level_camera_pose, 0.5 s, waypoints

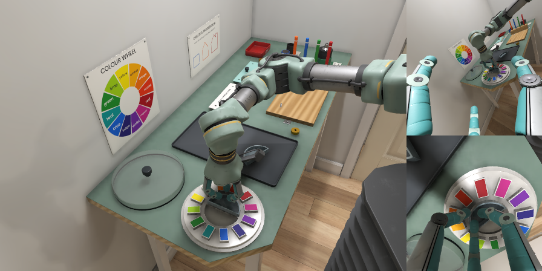R 23 618 478, 3 100 7, -26 7 -96, 17, tips 0 -17 147, 14 8 146, -14 8 147. L 50 409 122, -23 7 97, 97 4 23, 142, tips 0 82 147, 71 -41 147, -71 -41 147. Base. Camera 1460, -4 66 75, 100 6 0
R506655370503600507474507404017t500500500i500500500m500500500 L513602280477507597597504523142t500500500i500500500m500500500 B500500500

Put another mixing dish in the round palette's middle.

R511647382502600505490505401023t500497500i503502500m497502500 L513602281477507597597504523142
